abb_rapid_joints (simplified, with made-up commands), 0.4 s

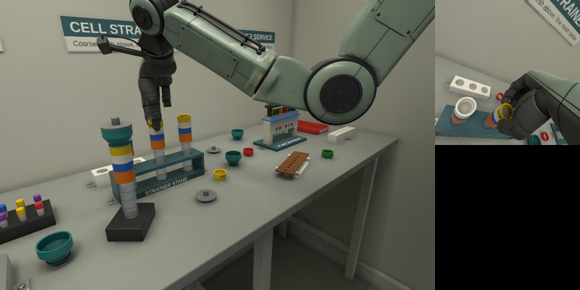R joints -62 24 97 -31 -97 47, 438 481 181, 0 0 -100, 100 9 0, 32, tips 18 29 149, 31 79 150, 8 81 150, -13 52 67. Torso joints 712. Base. Camera -181 452 320, 92 -20 -33, -22 -98 -3
MoveAbsJ [-62.3,23.5,97.3,-30.9,-97.4,46.5], v10, fine, tool0;
g_MoveTo 31.9;
Set_thumb [18.3,29.3,148.5];
Set_index [31.0,79.4,149.9];
Set_middle [8.3,81.2,149.6];
Set_ring [-13.4,51.7,67.2];
Set_torso [711.8];
Set_base [0.0,0.0,0.0];

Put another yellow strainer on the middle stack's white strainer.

MoveAbsJ [-62.3,24.3,98.4,-31.0,-99.0,45.6], v40, fine, tool0;
g_MoveTo 39.4;
Set_thumb [18.3,24.1,148.5];
Set_index [30.9,85.4,149.8];
Set_middle [8.3,87.1,149.6];
Set_ring [-13.4,51.1,67.6];
